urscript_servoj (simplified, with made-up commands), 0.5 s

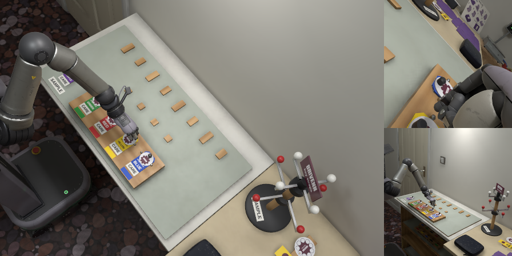R joints 147 -11 -15 127 108 34 -28, 396 -342 77, 8 -22 -97, -2 -97 22, 0, tips 18 37 67, 15 40 104, 5 37 62, -9 34 56. Torso joints 706. Base. Camera 110 -796 1314, 35 25 -90, 76 -64 11
servoj([2.5599, -0.1858, -0.2659, 2.2192, 1.8808, 0.5911, -0.4848])
rq_move(255)
set_thumb([0.018, 0.037, 0.067])
set_index([0.015, 0.040, 0.104])
set_middle([0.005, 0.037, 0.062])
set_ring([-0.009, 0.034, 0.056])
set_torso([0.706])
set_base([0.000, 0.000, 0.0000])

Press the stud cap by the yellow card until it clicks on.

servoj([2.5879, -0.1582, -0.1911, 2.2267, 1.8864, 0.6641, -0.4698])
set_index([0.014, 0.040, 0.105])
set_ring([-0.008, 0.034, 0.056])
